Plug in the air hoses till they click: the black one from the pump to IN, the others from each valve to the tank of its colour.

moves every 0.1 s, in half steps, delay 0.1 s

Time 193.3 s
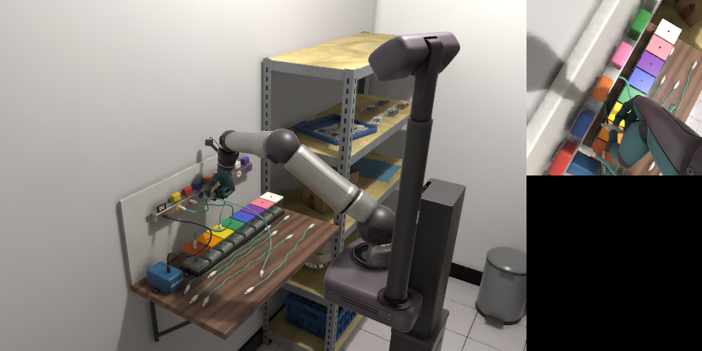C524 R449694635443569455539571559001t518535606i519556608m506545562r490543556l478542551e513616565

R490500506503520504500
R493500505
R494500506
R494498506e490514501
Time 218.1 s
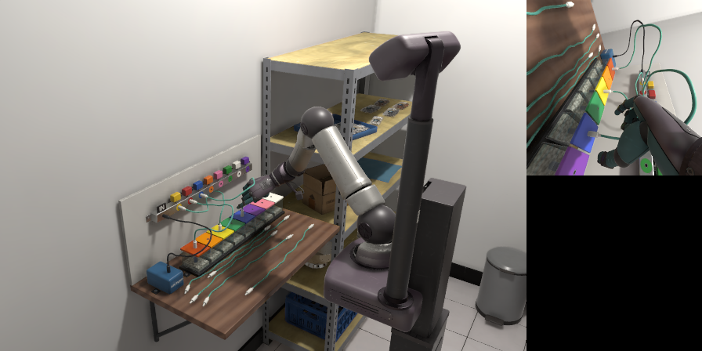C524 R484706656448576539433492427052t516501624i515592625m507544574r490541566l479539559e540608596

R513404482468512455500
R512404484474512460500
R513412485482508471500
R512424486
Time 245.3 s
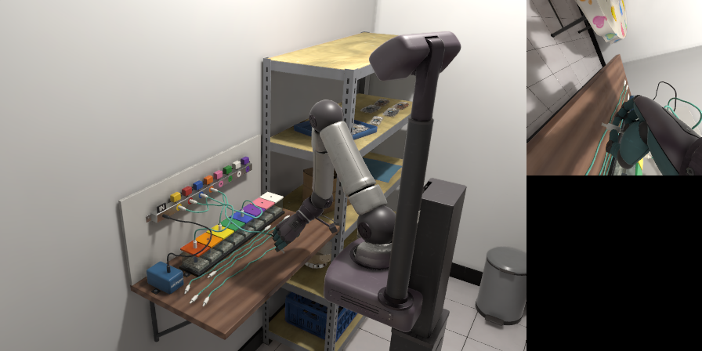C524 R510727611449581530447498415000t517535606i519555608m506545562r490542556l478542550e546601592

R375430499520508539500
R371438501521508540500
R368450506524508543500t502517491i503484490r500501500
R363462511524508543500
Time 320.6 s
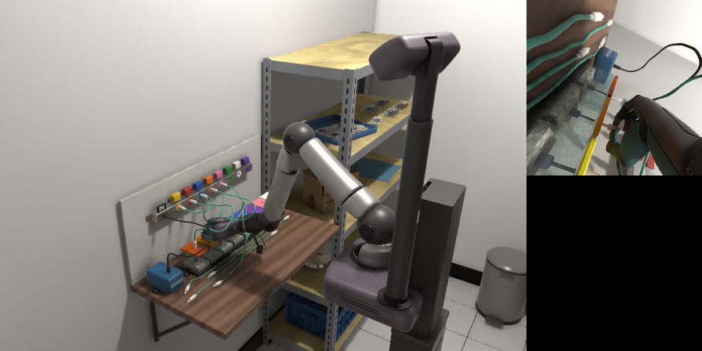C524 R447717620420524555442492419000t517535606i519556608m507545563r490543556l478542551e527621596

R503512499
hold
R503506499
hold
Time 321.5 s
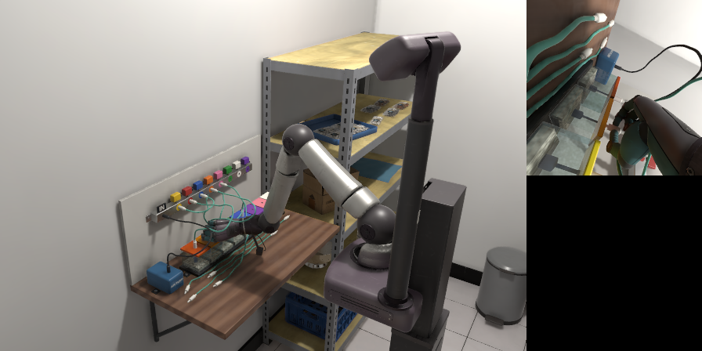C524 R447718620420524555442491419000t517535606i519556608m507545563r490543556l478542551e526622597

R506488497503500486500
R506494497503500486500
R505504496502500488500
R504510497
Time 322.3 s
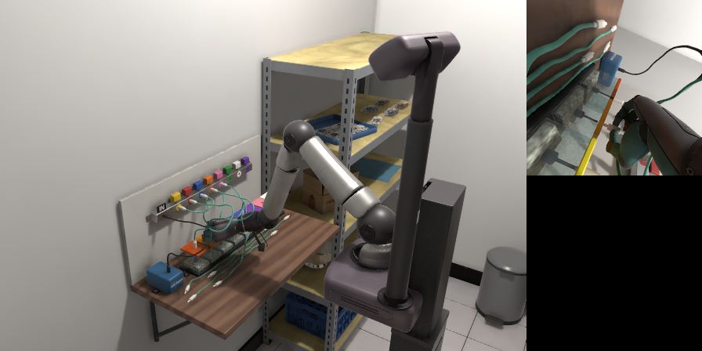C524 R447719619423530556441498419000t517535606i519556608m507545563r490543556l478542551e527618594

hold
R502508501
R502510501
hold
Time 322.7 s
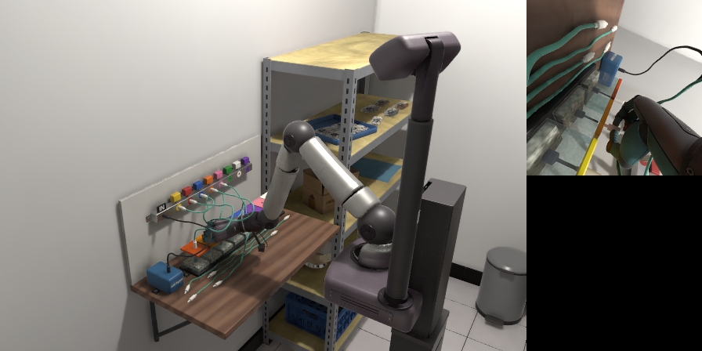C524 R447719619423529556441499419000t517535606i519556608m507545563r490543556l478542551e526618594

hold
R503506499
R503504499
hold
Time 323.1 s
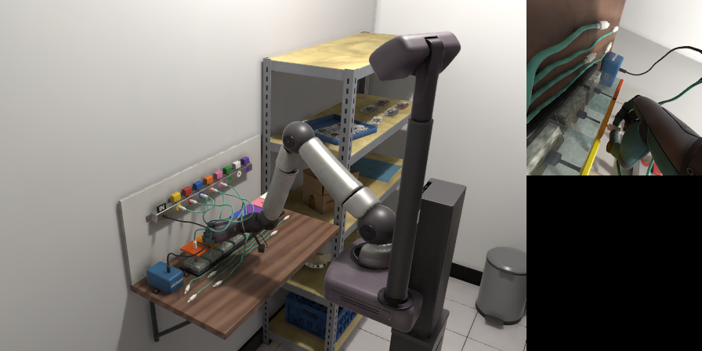C524 R447720619423529556441499419000t517535606i519556608m507545563r490543556l478542551e526619594

hold
R502504501494500499500t503520488i504481486
R501504503489500496500t504521487i505480486
R501508503
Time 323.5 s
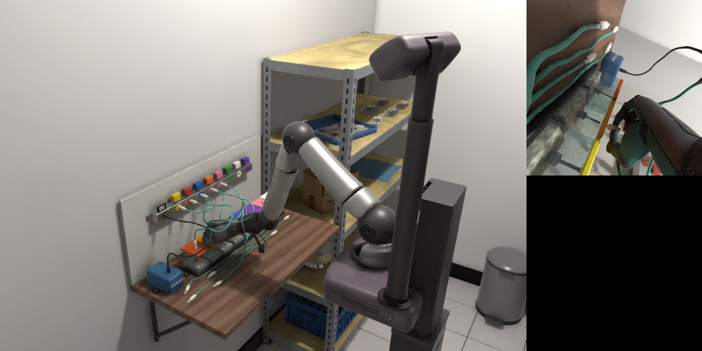C524 R447720619423530556441498419000t517535606i519556608m507545563r490543556l478542551e526619594

R503512502
R506516501i505480485
R506520501
R508524502498500499500
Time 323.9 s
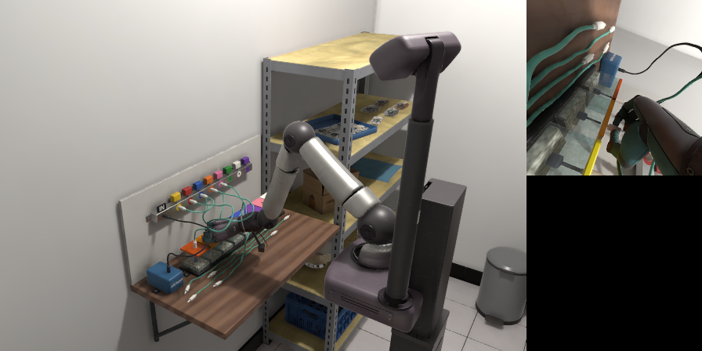C524 R447721619423533554441496419000t516536606i519556608m507545563r490543556l478542551e527619595

R508524502
R508522502
hold
hold
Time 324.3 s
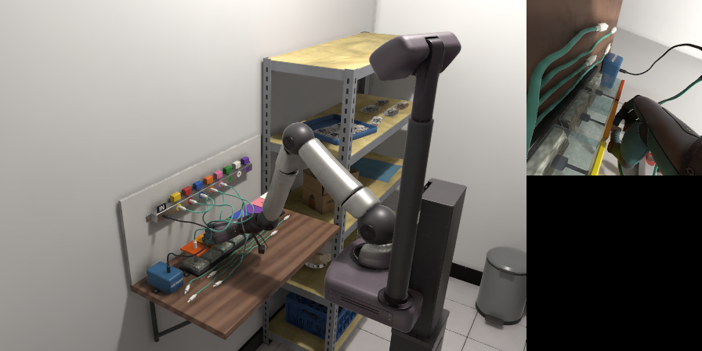C524 R447722619423533554441495419000t515536606i519556608m507545563r490543556l478542551e526621596

hold
R508504502
R508494502
R508492502
hold
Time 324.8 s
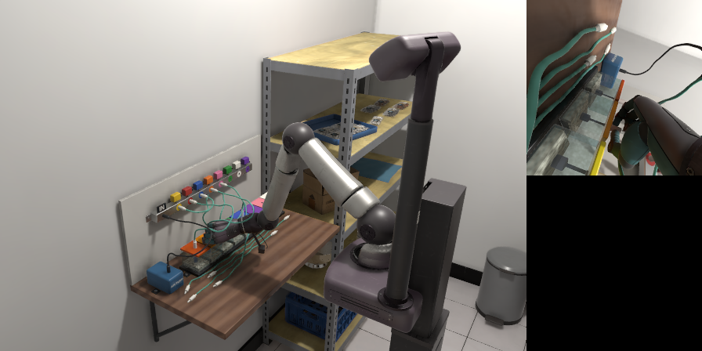C524 R447722620423534554441495419000t515536606i518556609m507545563r490543556l478542551e526620595

hold
hold
hold
Rt503518489i504482487m500500501r500500501
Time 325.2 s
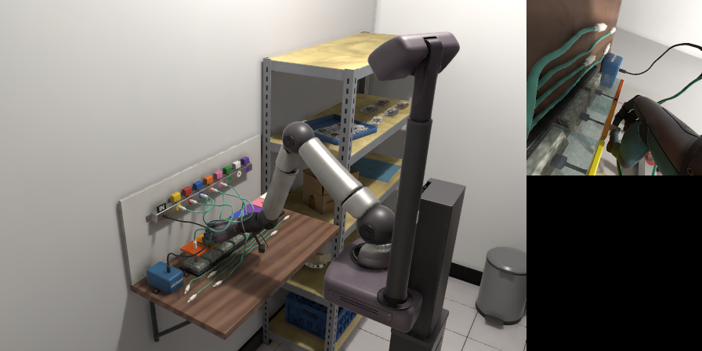C524 R447722620423534554441495419000t517536606i518556609m507545563r490543556l478542551e527620595

R509496500t502506496i502495494m500499505r500500503l500500502
Rt500489500i499512499m500500507r500498508l501497505
Rt500486500i498518499m500499509r500499506l501497507
Rt499482501i497519500m500499507r500499503
Rt499490501i498510500r500500502l500500504
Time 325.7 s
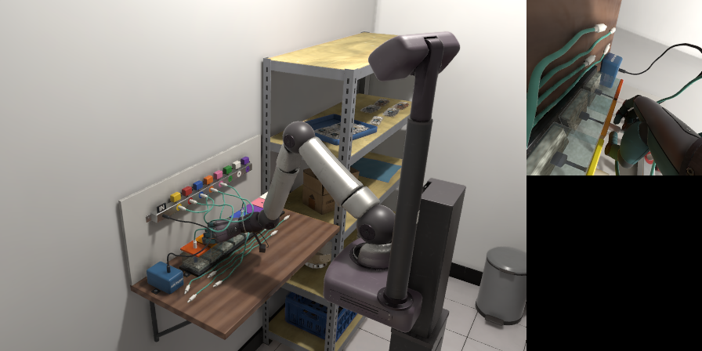C524 R448721620423534554441495419012t517529606i518566607m507544570r490541562l479539556e527619595

Ri499502500r500500502l500500503
hold
Rr500500502l500500501
R504498497r500499501l500500499
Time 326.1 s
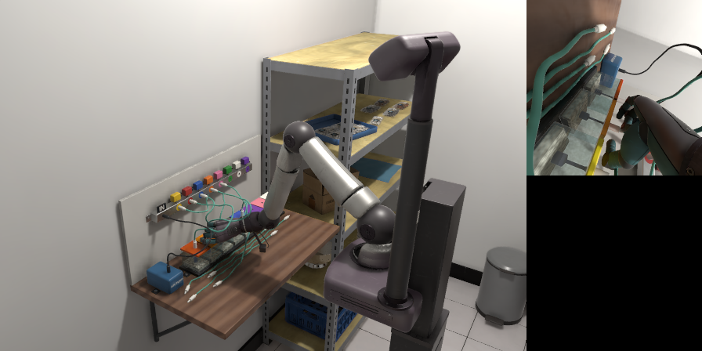C524 R448721620423534554441495419026t516519607i516575608m507543574r490541565l479539560e527619595

hold
R506496497
hold
R506496497
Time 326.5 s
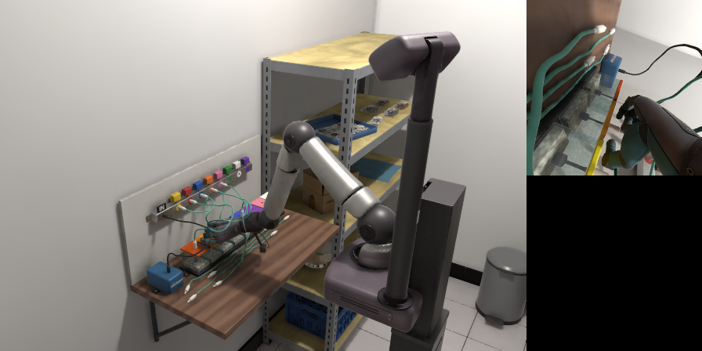C524 R449721619423534554441495419025t516519607i516575608m507543574r490540566l478539559e527619595

R506496497
R507494495
R517490491
R531482481
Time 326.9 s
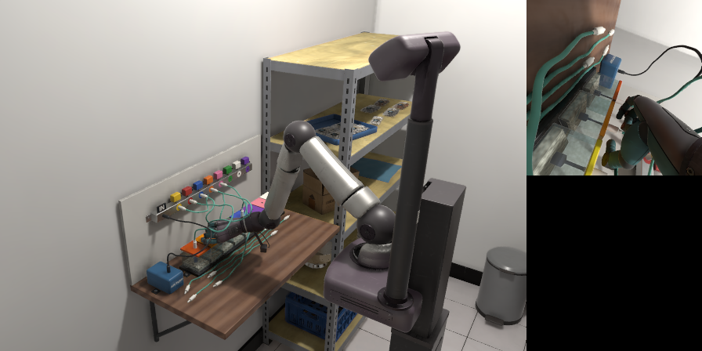C524 R449721619423534554441495419025t516519607i516575608m507543574r490540566l478539559e527619595

R546478471
R556480462
R566484457t500500499
R575488448
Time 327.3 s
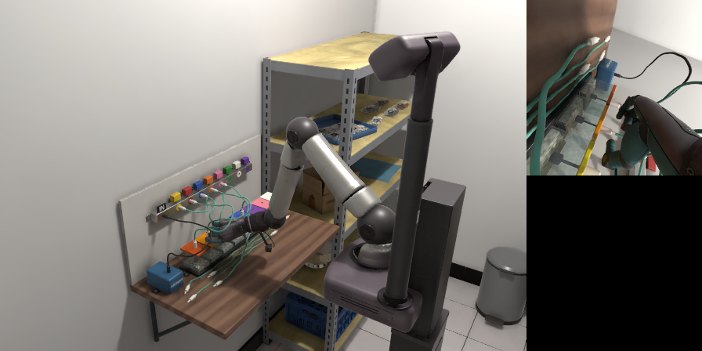C524 R454718615423534554441495419025t516519607i516575608m507543574r490540566l478539559e529615593

R585490442
R592492439
R594494438t501500500
R595496436
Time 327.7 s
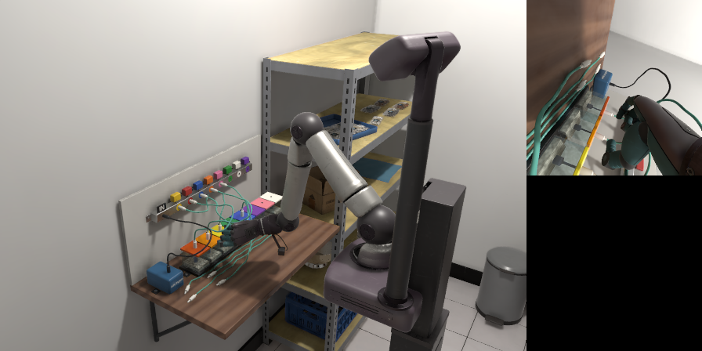C524 R466717607423534554441495419025t516519606i516575608m507543574r490540566l478539559e532611592

R595496436
R595496436t499500501
R589496440
R580496447t499500500
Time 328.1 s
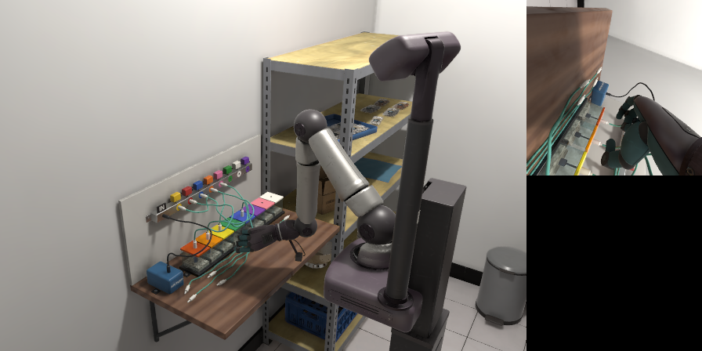C524 R480716598423534554441495419025t517519606i516575608m507543574r490540566l478539559e535609592

R562498459
R540498474
hold
hold
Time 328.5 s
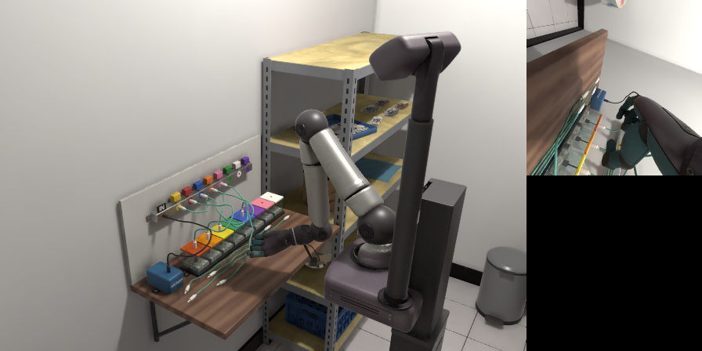C524 R491716591423534554441495419025t516519606i516575608m507543574r490540566l478539559e536610594

hold
hold
R497502498488500498500t501504500i501495500
R489504499471500495500
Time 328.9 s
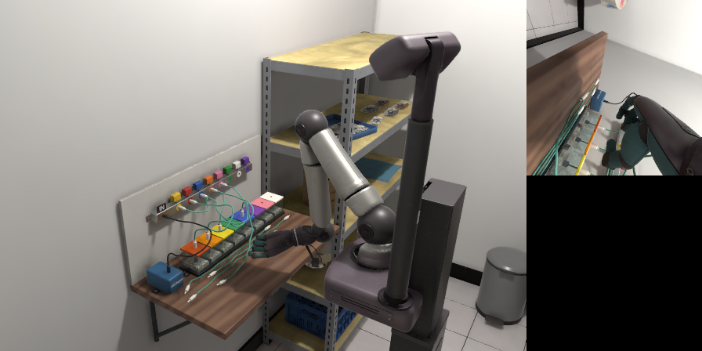C524 R492716590423534554441495419025t516519606i516575608m507543574r490540566l478539559e536610594

R480508498455500491500i501495500
R474510497442500486500i500495500
R471512495436502480500t500501500i500496500
R471514495433504476500t500503500
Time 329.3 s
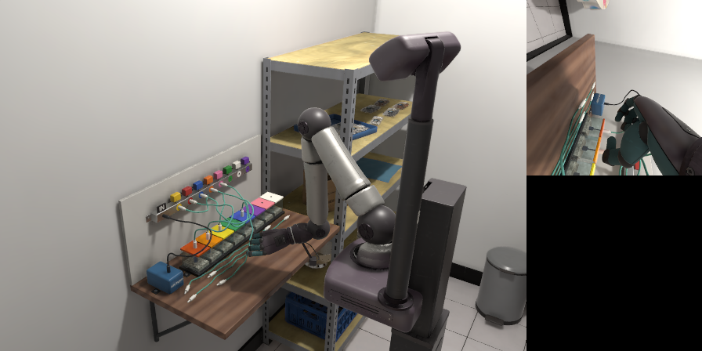C524 R489718590425549545441480422017t517523606i517568608m507543574r490540566l478539559e538608594

R468514496434506474500t500504500
R468514496433508472500
R465516497434510470500t501503499i501496499m500500499
R465516497435512468500t500501500i500499500m499500500
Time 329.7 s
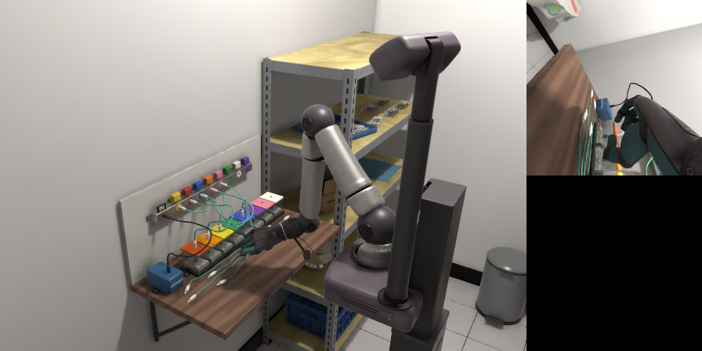C524 R484721588434571526435463434013t517527606i517566608m507543574r490540566l478539559e540606593

R463518496439516466500t501503499i501496499m500500499r500500499
R463518496442520465500t500500501i500502501m500500501r500500501
R462520495444526464500r500500501
R463522496445532462500
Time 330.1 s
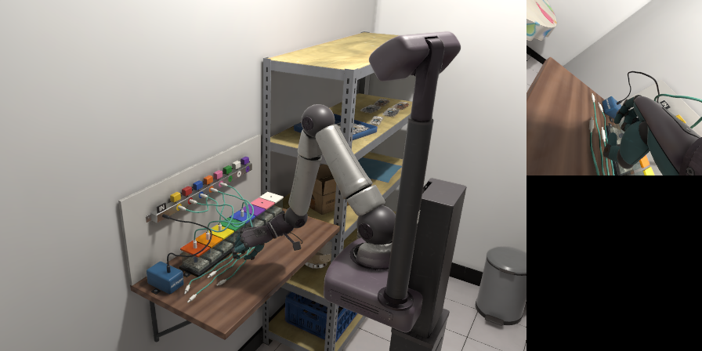C524 R479725587450586505423458452010t518529606i518564608m506543574r490540566l478539559e540605592

R464524494449536464500
R467524493451540465500
R471524495454544467500
R475522495456548468500
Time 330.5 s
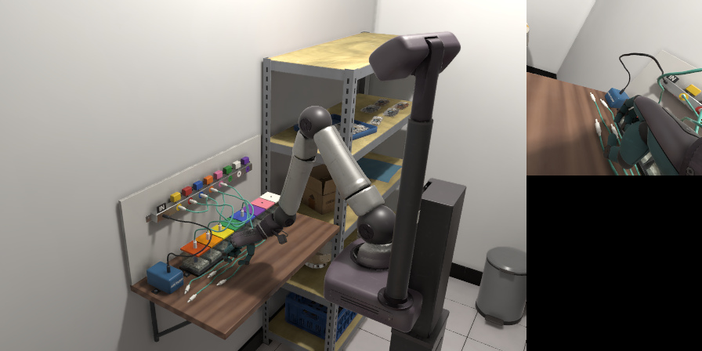C524 R474729585466593488409464479011t517528607i518566608m506543575r490540566l478539559e538606592

R479522497459552470500
R483522497462556474500
R488522500464558475500
R493524501464558478500
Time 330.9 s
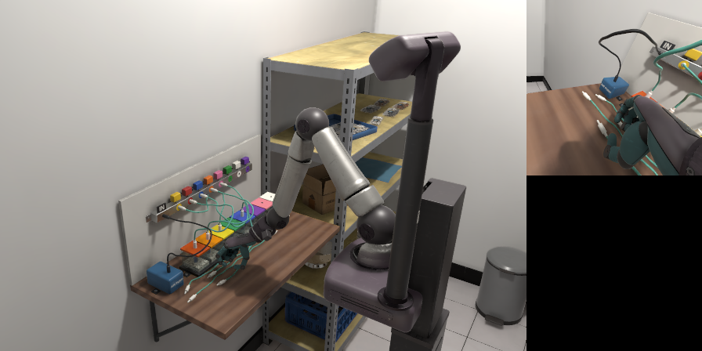C524 R471733584476594475403478511011t517528607i518566608m506543575r490540566l478539559e536607591

R497524501465560480500
R502526501467560486500
R504524500470556488500
R506520501474548493500
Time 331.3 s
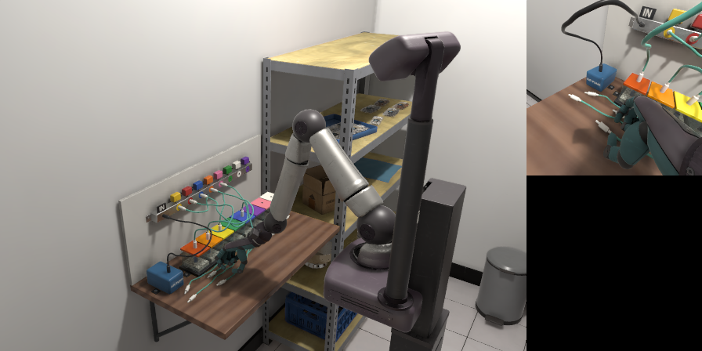C524 R470736584476591465410493543011t517528607i518566608m506543575r490540566l478539559e534609590

R503512502484534496500
R503506502
hold
hold
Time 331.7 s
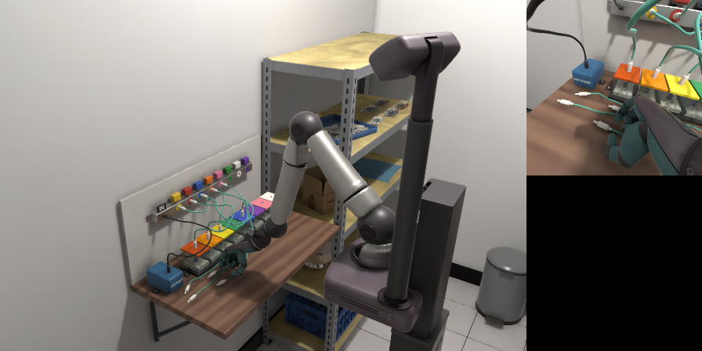C524 R470739584472588462419500559011t517528607i518566608m506543575r490540566l478539559e531610589

hold
hold
R483516490496502503500
R465532480493504505500
R463548477492506507500
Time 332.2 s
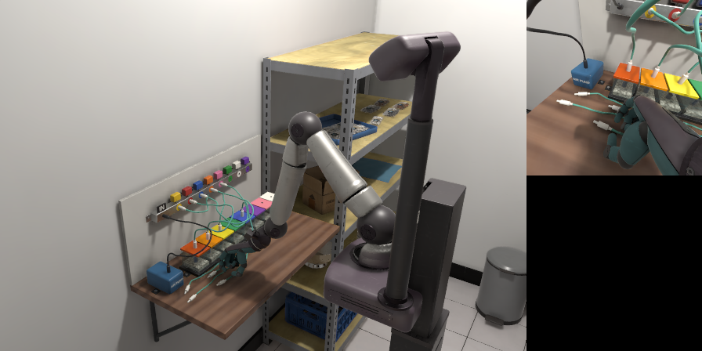C524 R470739584472588462420500560011t517528607i518566608m506543575r490540566l478539559e530610589

R470552481
R485538489496502503500
R493522496
hold
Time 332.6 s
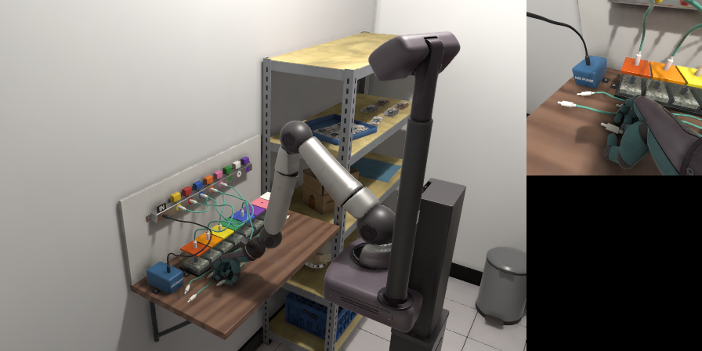C524 R464746581468586459421500561011t517528607i518566608m506543575r490540566l478539559e524618590

hold
Ri499500500
hold
Rt500505500i500495500
hold
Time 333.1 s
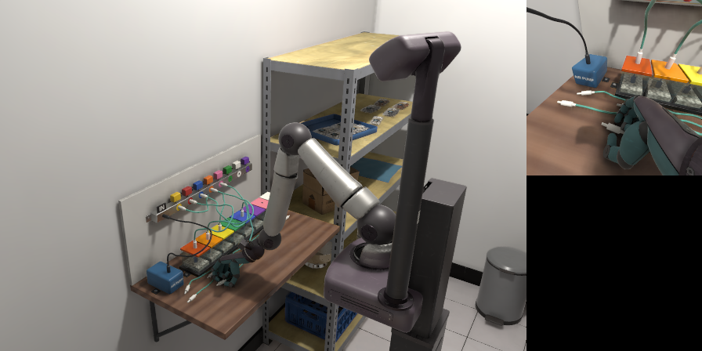C524 R464747581468586459421500561011t518528606i518565608m506543575r490540566l478539559e523619591

hold
Ri501495500
Ri501495500
Rt499502500i500495500
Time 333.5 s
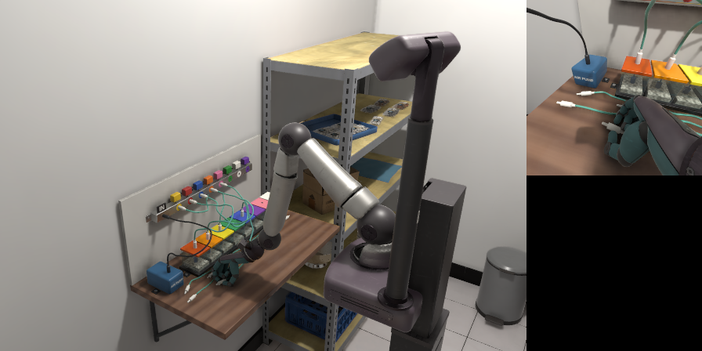C524 R463747581468586459421500561004t518533606i518561608m506543575r490540566l478539559e523619591

Rt499502500i500495500
Rt499501499i500497499m500500499r500500499
Rt501508496i502492495m500500497r500500497l500501498
Rt502514492i503487491l501500497
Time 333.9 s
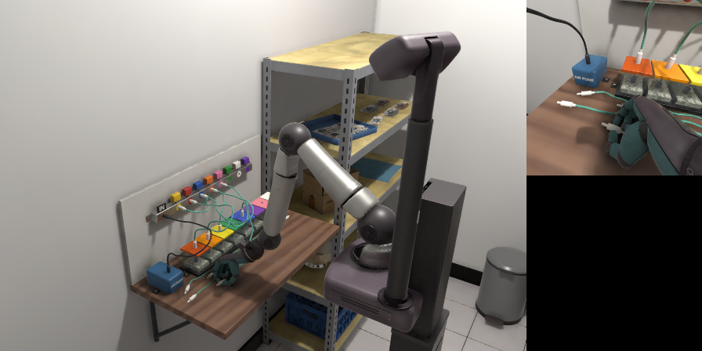C524 R463747581468586459421500561002t518534606i518557608m506543574r490540566l478539559e523619590

Rt502515492i503487492m500500497r500500497l501501497
Rt502516492i503486492m500500497r500500497l501501498
Rt501515492m500500497r500500497l501500498
Rm500500497r500500497l500500498
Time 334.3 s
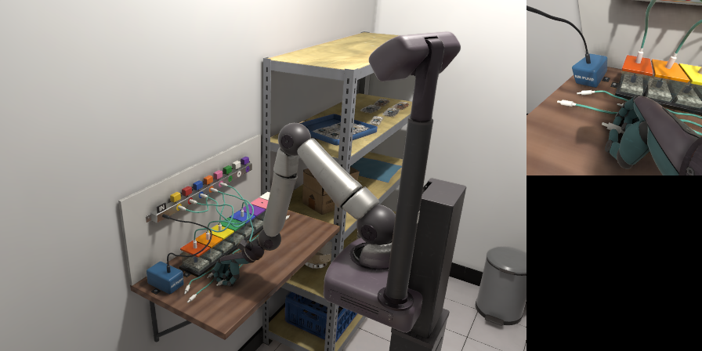C524 R464747581468586459421500561000t518535605i519556606m506543570r490540562l479540556e523619590

Rm500500497r500500497l500500498
hold
Rm500500497r500501497l500501498
R505498498
R509484496
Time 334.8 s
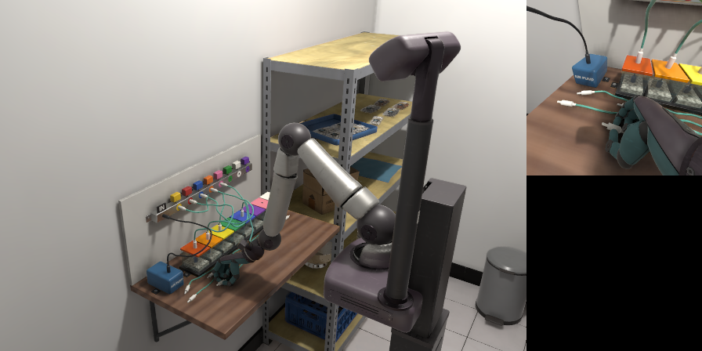C524 R464747581468586459421500561000t518536605i519556607m507544566r491540559l479540553e523619590

R517468494m500501498r499501499l500501499
R540452495t502513493i503487493l500501499
R565444498502500501500t501509496i502491496m500501498r500501499l500501499
R588448503511492501500t501506497i501494497r500501499
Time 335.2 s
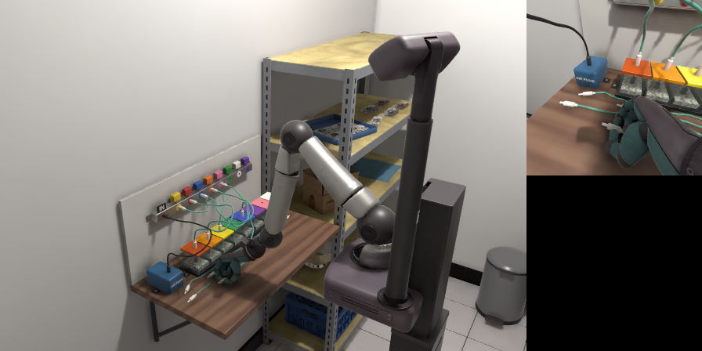C524 R465744580468586459421500561000t518536605i519556607m507544563r490541557l478542551e525616590

R599452507524482502500
R600456517535472503500r500502499
R597458527539468504500
R591460542542466503500t501508496i502493496
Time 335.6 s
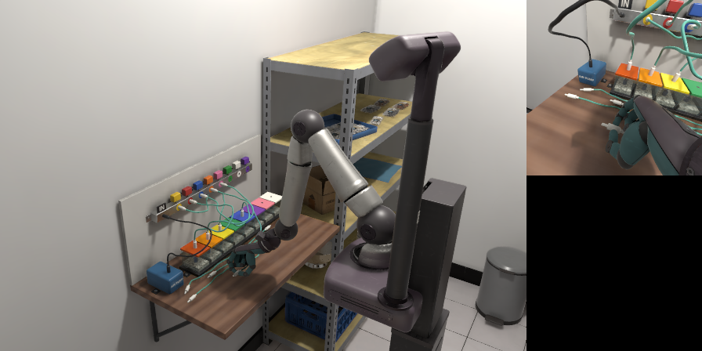C524 R479736581470589465417494556001t518535606i519556607m507545562r490542556l478542551e533607588

R583462556542468503500t501507497i501494497
R575464567543468506500
R568464575543468506500
R562464581544468507500
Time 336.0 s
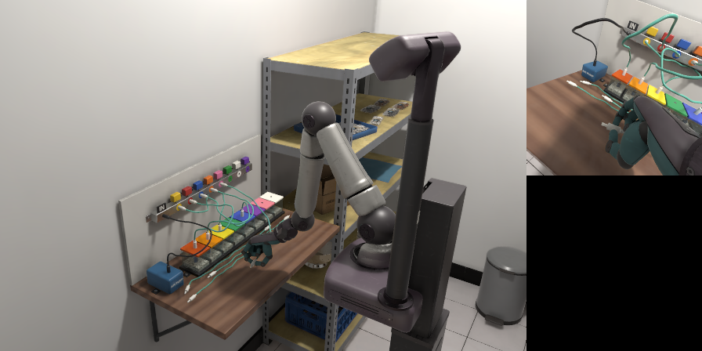C524 R492731589473594481409482538001t518535606i519556607m507545562r490544555l478542551e541601587

R559466586544468507500
R556466589543470508500
R554468592543472508500
R555466595545472509500
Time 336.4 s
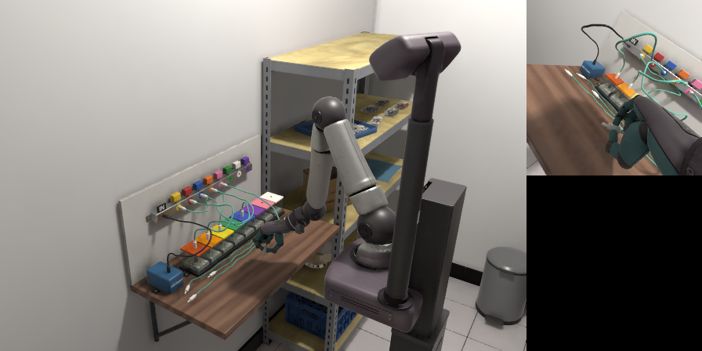C524 R501726603471596498406472517001t518535606i519556607m507545562r490544555l478542551e548598588

R555466595545472509500
R556466596546472508500
R555468598546474508500e522506522
R553468601548476509500
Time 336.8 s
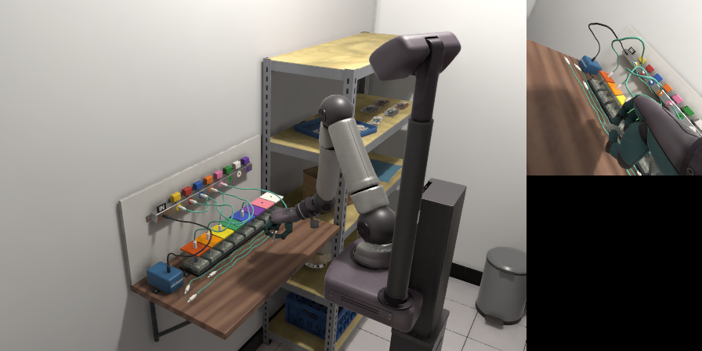C524 R508720618465593516406466496001t518535606i519556607m507545562r490544555l478542551e553597591

R550468604547476510500
R542470606549478511500
R532472610550478510500
R519478614550480510500
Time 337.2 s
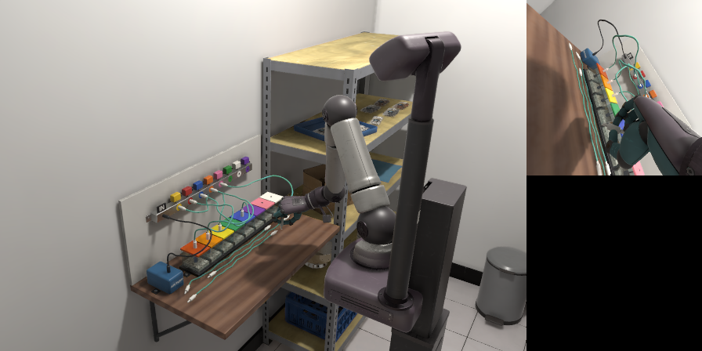C524 R515715634458585533410465475001t518535606i519556607m507545562r490544555l478542551e556599595

R505480618550482510500
R490486620551482508500
R475490619551484508500
R462492616552484509500
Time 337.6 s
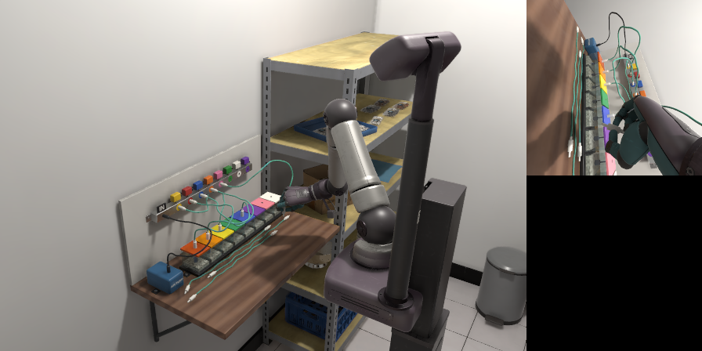C524 R516712653450572548415469458001t518535606i519556607m507545562r490544555l478542551e558604602

R452496615552486509500t501509496i502492496
R445498611553486507500t501511495i502490495
R440502611552488506500t501512494i502489494
R433508611544490504500t501510495i501490495
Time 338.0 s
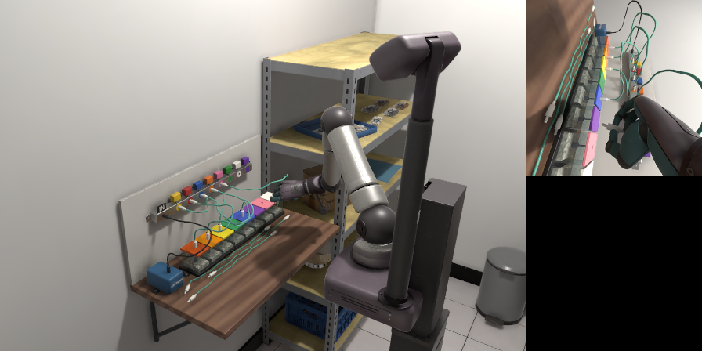C524 R509711671443555561420479443000t518535606i519556607m507545562r490544555l478542551e556612609

R429514607535492503500t501512494i502489494
R438522582t502514493i503487493
R453528551t502516491i503486491
R473524524504500500500t502517490i503484490
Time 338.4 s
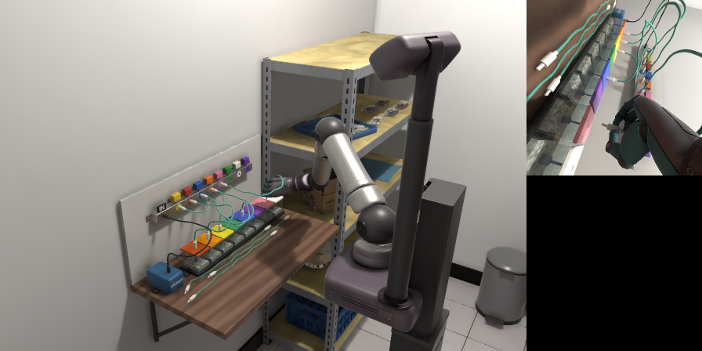C524 R499712688438541567424490436000t518535606i519556608m507545562r490544555l478542551e552623616

R488514509
Rt501513493i502488493
Rt501509496i501492496
Rt501508496
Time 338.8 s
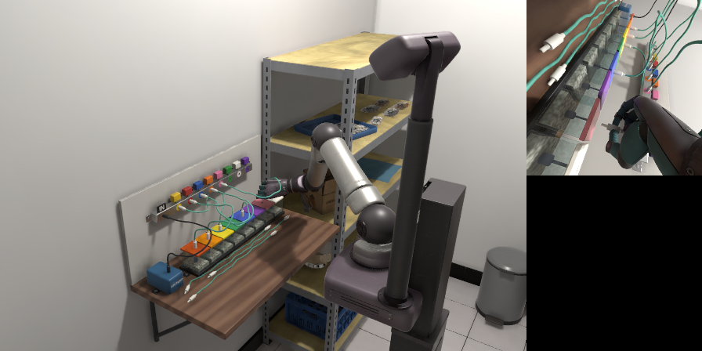C524 R495715691438539568424491436000t518535606i520555608m507545562r490544555l478542551e551628618

hold
hold
hold
R500498496
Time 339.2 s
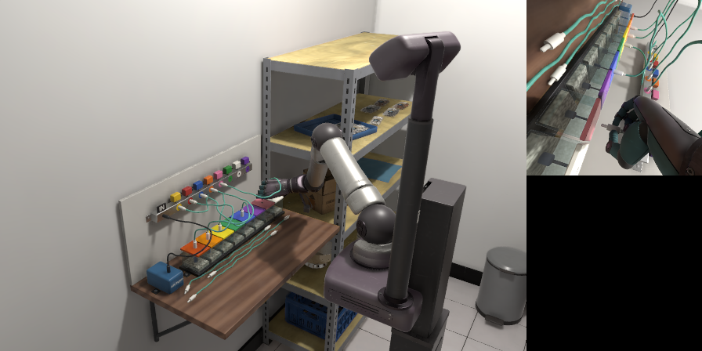C524 R495715691438539568424491436001t517535606i519555608m507545562r490544555l478542551e551628618

hold
hold
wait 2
R500504496503500499500
R500510496
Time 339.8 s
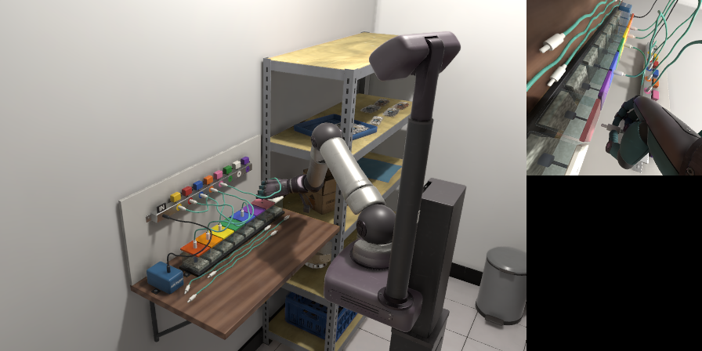C524 R495715691438539568424491436001t517535606i519555608m507545562r490544555l478542551e551628618

R500514496503498499500
R499512497
R501510498
R501510498
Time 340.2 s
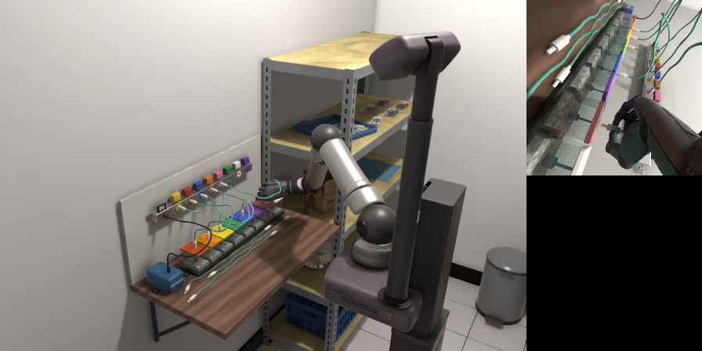C524 R495717691438539568424492435001t517535606i519555608m507545562r490544555l478542551e551629618

R501510498
R501510498
R501510498
R501510498
